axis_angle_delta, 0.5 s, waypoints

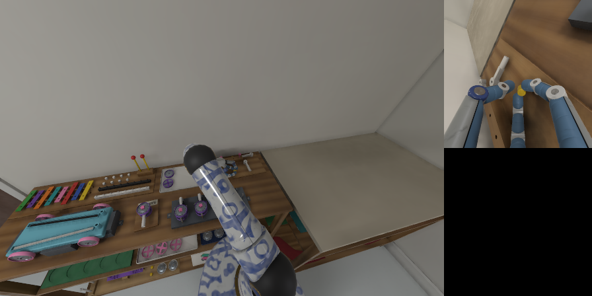R 565 -66 808, -2 -84 -54, -1 54 -84, 14, tips 0 -15 147, 13 7 147, -13 8 147. Base. Camera 22 132 1486, 73 -17 -66, -22 -98 0

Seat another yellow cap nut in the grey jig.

position: 0.0 0.2 -0.2; rotation: -1.00 -0.06 0.06 5.3; gripper: 0.0; thumb: 0.0 0.0 0.0; index: -0.5 0.0 -0.2; middle: 0.4 -0.1 -0.1
base: 0.0 0.0 0.0
